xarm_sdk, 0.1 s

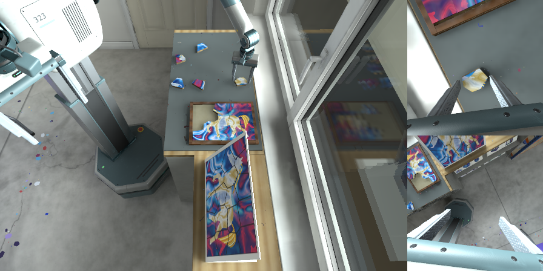R 458 -250 561, 0 0 -100, 0 -100 0, 128. L 544 562 36, 0 0 -100, -93 -38 0, 77. Base. Camera 905 -302 1004, -29 40 -87, 81 58 0
right.set_servo_cartesian([457.9, -250.4, 561.2, 180.0, 0.1, 0.0])
right.set_gripper_position(850)
left.set_servo_cartesian([543.9, 562.2, 36.4, 180.0, -0.1, -67.7])
left.set_gripper_position(512)
base.move(0.0, 0.0, 0.0)

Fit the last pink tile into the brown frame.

right.set_servo_cartesian([457.9, -250.2, 561.2, 180.0, 0.1, 0.0])
left.set_servo_cartesian([544.6, 561.5, 27.3, 180.0, -0.1, -67.5])
